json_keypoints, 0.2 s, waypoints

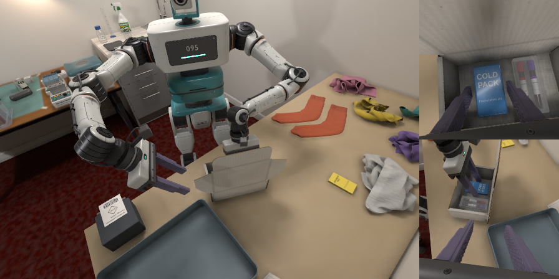R 612 -107 193, -3 59 -81, 100 5 0, 62. L 533 115 22, 37 2 -93, 5 -100 0, 70. Base. Camera 935 -40 676, -70 6 -71, 17 98 -8
{"right": {"points": [616.0, -177.7, 290.7, 570.9, -109.5, 193.6, 653.2, -105.4, 193.3]}, "left": {"points": [488.0, 112.9, 132.9, 535.0, 70.0, 21.7, 530.9, 159.6, 21.6]}, "base": [0.0, 0.0, 0.000]}

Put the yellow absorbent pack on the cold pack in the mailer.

{"right": {"points": [615.8, -177.6, 290.5, 570.7, -109.5, 193.5, 653.0, -105.3, 193.1]}, "left": {"points": [487.9, 113.0, 136.8, 535.0, 70.0, 25.7, 530.9, 159.6, 25.5]}, "base": [0.2, -0.1, 0.000]}
